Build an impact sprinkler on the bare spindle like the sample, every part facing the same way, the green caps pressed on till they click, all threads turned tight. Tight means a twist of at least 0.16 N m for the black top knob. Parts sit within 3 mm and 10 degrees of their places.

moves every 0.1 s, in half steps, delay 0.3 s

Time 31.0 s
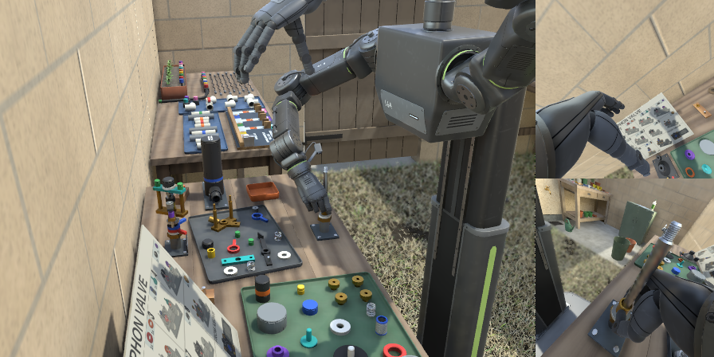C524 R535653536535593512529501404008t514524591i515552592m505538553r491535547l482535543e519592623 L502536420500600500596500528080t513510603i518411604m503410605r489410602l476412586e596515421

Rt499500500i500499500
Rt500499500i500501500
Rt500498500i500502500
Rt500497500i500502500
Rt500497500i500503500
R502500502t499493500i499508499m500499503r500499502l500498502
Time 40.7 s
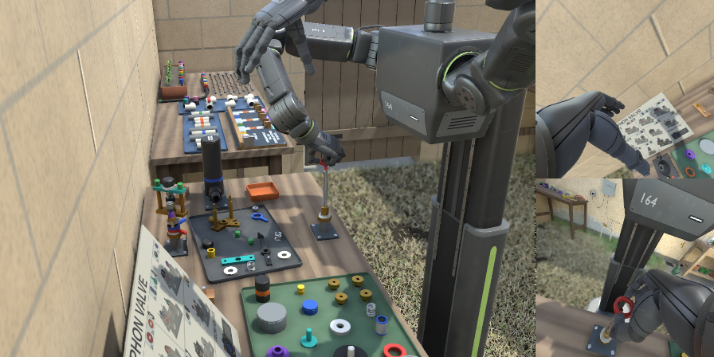C524 R534619536500593537600501499016t514519591i514558592m505538553r492536547l482535543e501545582 L502536420500600500596500528080t513510603i518411604m503410605r489410602l476412586e596516422

Rm500499502r500499502l501499501
hold
hold
hold
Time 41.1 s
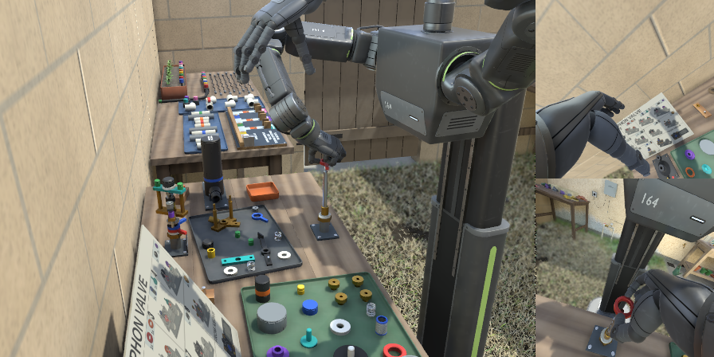C524 R534619537500593537600501499016t513519591i514558592m505538554r492536548l481535544e501545582 L502536420500600500596500528080t513510603i518411604m503410605r489410602l476412586e596516422

R501504504500500502500
R499508504
R499510504
R502510502500500502500
R502510502
R502512502
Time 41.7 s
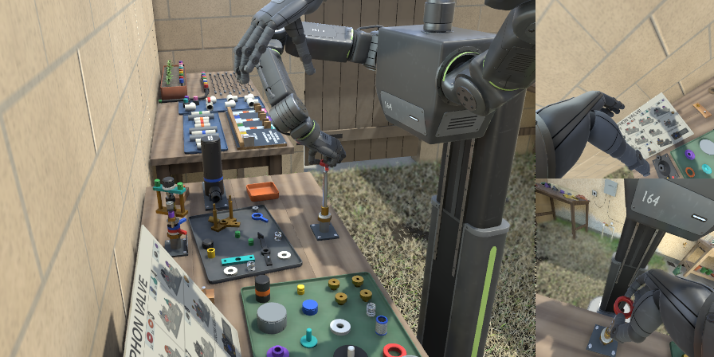C524 R534620537499593537600501499016t513519591i514558592m506537555r492535549l482534544e501546582 L502536420500600500596500528080t513510603i518411604m503410605r489410602l476412586e596516422

R501514504
R501516504
R502520502
R502522502
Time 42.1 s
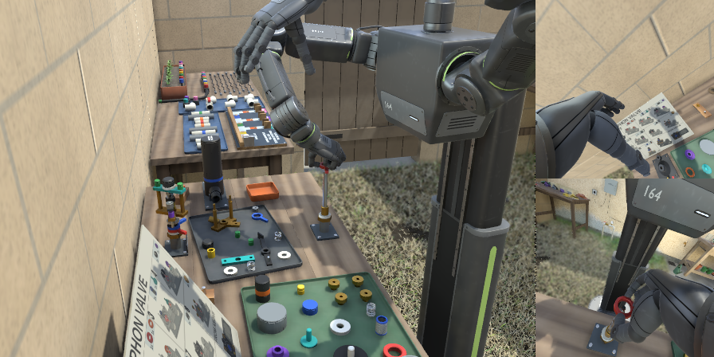C524 R534622537499593537600502499016t513519591i514558592m506537555r492535549l482534544e501546582 L502536420500600500596500528080t513510603i518411604m503410605r489410602l476412586e596516422

R502528502
R502532502
R502540502e498522487
R502546502e498526486
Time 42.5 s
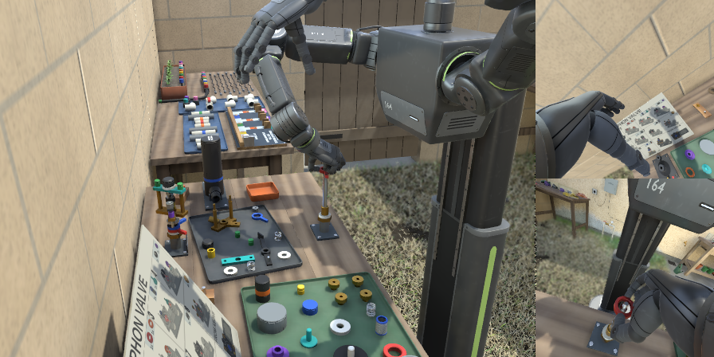C524 R534625537499593537600502499016t513519591i514558592m506537555r492535549l482534544e500549581 L502536420500600500596500528080t513510603i518411604m503410605r489410602l476412586e596516422

R501556504e499534484
R504564503e501542484 Le496502499
R502570502t501502498e501544480
R502572502t501503498i501494498
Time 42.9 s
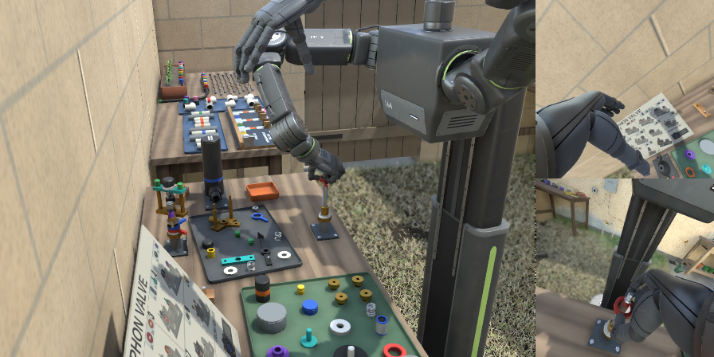C524 R534632537499593537600502499016t513519591i514558592m506537555r492535549l482534544e500552579 L502536420500600500596500528080t513510603i518411604m503410605r489410602l476412586e596515421

R502566502t500502499i500495499
R501560504
R502552502
R502544502i501495498
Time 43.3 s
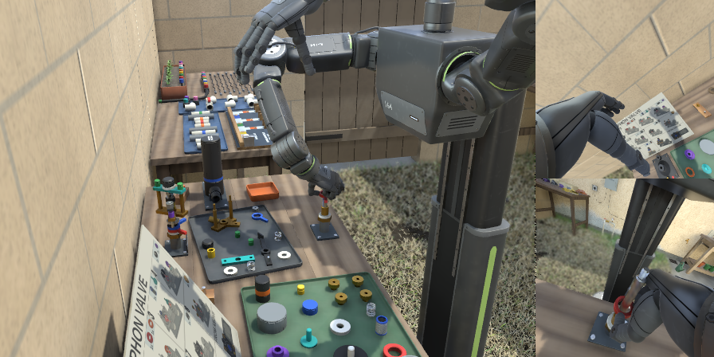C524 R534645537499593538600502499016t514519591i514558592m506537555r492535549l482534544e500561576 L502536420500600500596500528080t513510603i518411604m503410605r489410602l476412586e596516421

R502536502
R502528502
R502518502e504524503
R502512502e503522507
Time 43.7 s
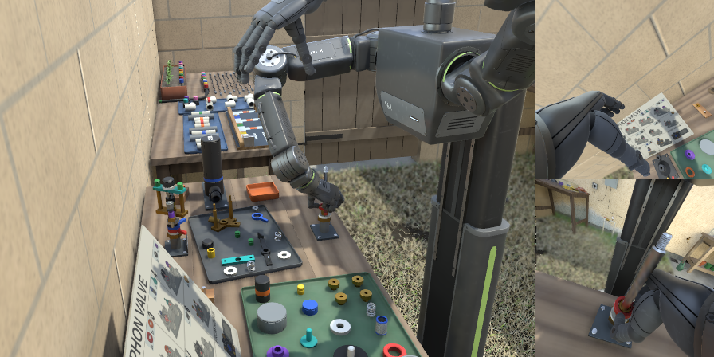C524 R534652537499593537600502499016t514519591i514558592m506537555r492535549l482534544e501566575 L502536420500600500596500528080t513510603i518411604m503410605r489410602l476412586e596516422

Re503518509
hold
hold
hold
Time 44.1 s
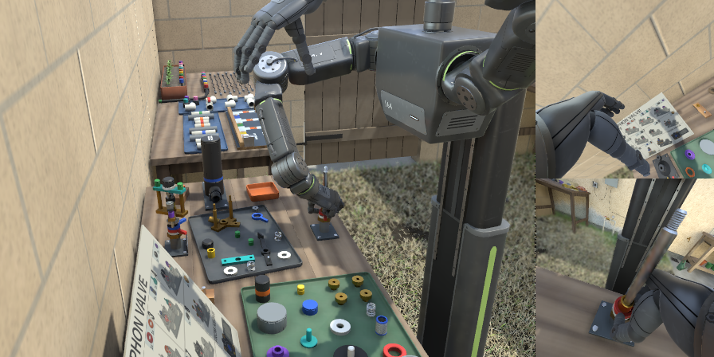C524 R534655537499593537600502499016t514519591i514558592m506537555r492535549l482534544e501570575 L502536420500600500596500528080t513510603i518411604m503410605r489410602l476412586e596515421

hold
Rt500501499i500497499
Rt501500500i500499500
Rt500499500i500501500
Rt499498500i500502500
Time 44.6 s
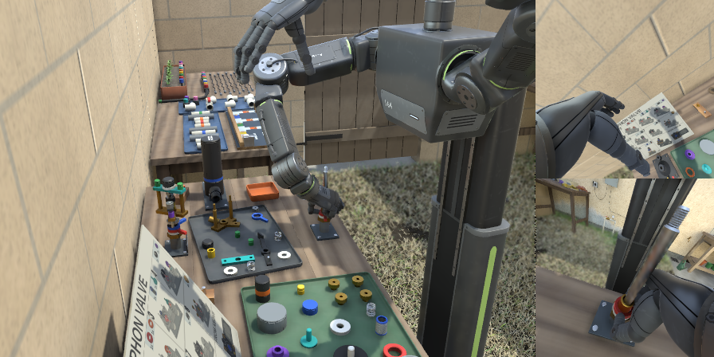C524 R534655537498593537600502499016t514519591i514558592m506537555r492535549l482534544e501571575 L502536420500600500596500528080t513510603i518411604m503410605r489410602l476412586e596515421

Rt499497500i500502500
Rt499497500i500503500
Rt499495500i499506499m500500503r500500502l500500501
Rm500500505r500498503l500498502
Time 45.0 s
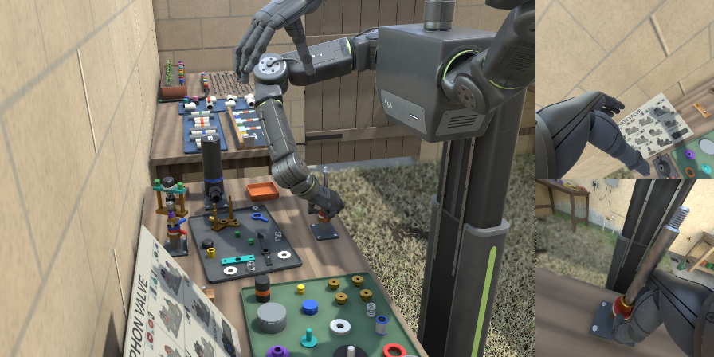C524 R534655537498593537600502499019t514517591i514560592m506537555r492535549l482534544e501571575 L502536420500600500596500528080t513510603i518411604m503410605r489410602l476412586e596515421

Rm500500503r500498503l500499504
Rm499500503r500498503
R501500504500512500500m499500503r500500502
R501500504500534500500t500501500m499500504l500500501
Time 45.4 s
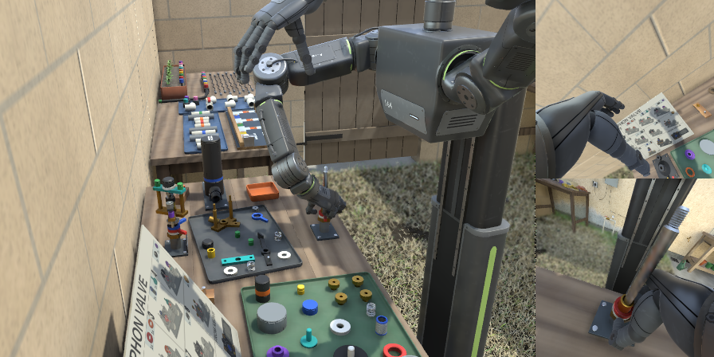C524 R534655537498593537600502499026t513512591i513566592m506537558r492534551l482533546e501571575 L502536420500600500596500528080t513510603i518411604m503410605r489410602l476412586e596515421

R500500502500556500500m500500504r500500501l500500502
R499498504500568500500m500500504r500500501e495498564
R499498504500572500500r500500501
R499498504498574500500
